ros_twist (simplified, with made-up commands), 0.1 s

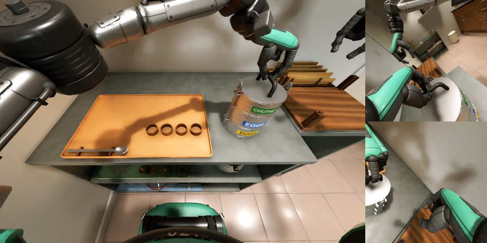R 523 -453 1098, -1 0 -100, 97 26 -1, 15, tips 15 26 125, 15 68 126, 6 43 74, -10 40 66, -22 39 60. L 488 -259 1044, 1 -26 -97, 2 97 -26, 7, tips 15 -35 124, 24 -58 125, 6 -57 125, -10 -43 56, -22 -42 51. Base. Head 0 42. Camera 157 0 1243, 62 0 -79, 0 -100 0

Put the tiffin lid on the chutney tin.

right_twist: {linear: {x: 0.000, y: 0.000, z: 0.000}, angular: {x: 0.00, y: 0.00, z: 0.00}}
right_gripper: {position: 0.014}
right_thumb: {thumb_x: 0.000, thumb_y: 0.000, thumb_z: 0.000}
right_index: {index_x: 0.000, index_y: 0.000, index_z: 0.000}
right_middle: {middle_x: 0.000, middle_y: 0.000, middle_z: 0.000}
right_ring: {ring_x: 0.000, ring_y: 0.000, ring_z: 0.000}
right_little: {little_x: 0.000, little_y: 0.000, little_z: 0.000}
left_twist: {linear: {x: 0.000, y: -0.001, z: 0.010}, angular: {x: 0.00, y: 0.00, z: 0.00}}
left_gripper: {position: 0.007}
left_thumb: {thumb_x: 0.000, thumb_y: 0.021, thumb_z: 0.001}
left_index: {index_x: -0.001, index_y: -0.021, index_z: 0.000}
left_middle: {middle_x: 0.001, middle_y: -0.021, middle_z: -0.001}
left_ring: {ring_x: 0.000, ring_y: 0.000, ring_z: 0.000}
left_little: {little_x: 0.000, little_y: 0.000, little_z: 0.000}
cmd_vel: {linear: {x: 0.000, y: 0.000}, angular: {z: 0.00}}
head: {pan: 0.00, tilt: 0.00}
